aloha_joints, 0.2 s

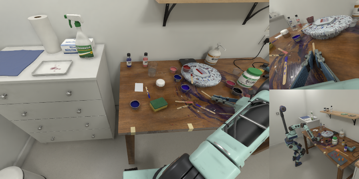R joints 59 67 -15 70 -102 -85 -137, 479 -439 19, 78 46 -43, 51 -86 0, 10. Torso joints 254. Base. Head -4 45. Camera 1 130 612, 71 -5 -71, -7 -100 0
[1.036, 1.167, -0.261, 1.216, -1.779, -1.487, -2.399, 0.07, 0.254, 0.000, 0.000, 0.000, -0.069, 0.784]

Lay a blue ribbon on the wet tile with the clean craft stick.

[1.033, 1.153, -0.264, 1.225, -1.781, -1.485, -2.396, 0.07, 0.253, 0.000, 0.000, 0.000, -0.069, 0.784]
